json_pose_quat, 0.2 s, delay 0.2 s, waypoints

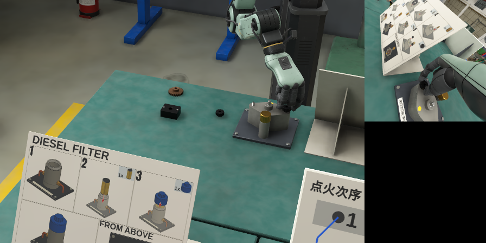R -28 399 93, 0 2 -100, -44 90 2, 0, tips 3 43 149, 35 69 149, 8 54 84, -13 50 74. Base. Camera 312 1957 1099, -1 -82 -57, -100 0 2
{"arm": {"position": [-0.028, 0.399, 0.093], "rotation": [0.000, 0.228, -0.974, -0.009], "gripper": 0.000, "thumb": [0.003, 0.043, 0.149], "index": [0.035, 0.069, 0.149], "middle": [0.008, 0.054, 0.084], "ring": [-0.013, 0.050, 0.074]}, "base": [0.000, 0.000, 0.000]}

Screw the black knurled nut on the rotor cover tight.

{"arm": {"position": [-0.029, 0.400, 0.094], "thumb": [0.014, 0.050, 0.149], "index": [0.030, 0.064, 0.148], "middle": [0.008, 0.054, 0.083], "ring": [-0.013, 0.050, 0.075]}}
